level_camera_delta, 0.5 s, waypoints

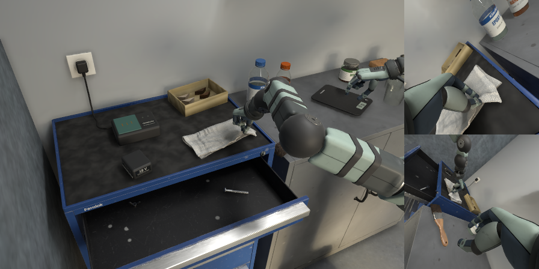R 503 538 913, -31 95 8, -92 -32 23, 18, tips 13 18 104, 13 61 106, 5 37 63, -8 34 55. L 140 648 868, -1 100 3, 51 3 -86, 0, tips 12 -31 105, 14 -43 106, 6 -37 56, -8 -34 51. Camera 806, 0 61 79, 100 0 0

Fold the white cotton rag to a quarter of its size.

R500500500500500500500t500500500i500500500m500500499r500500500 L499496513500500500501t505468483i507531481m500499497r500499497
